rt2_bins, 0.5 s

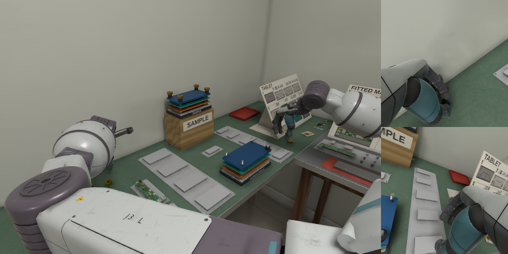R 589 -532 968, 2 2 -100, 89 -46 1, 44, tips 21 26 153, 33 90 154, 9 90 154. L 1007 140 903, 1 -1 -100, -100 8 -1, 7, tips 21 -43 152, 34 -70 154, 8 -72 154. Base. Camera 151 390 1466, 69 -58 -44, -65 -76 -3

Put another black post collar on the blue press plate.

0 141 45 94 127 131 72 160 128 128 128 128 128 128 128 128 128 56 68 146 129 128 116 255 128 128 128 128 128 128 128 128 128 128 128 128
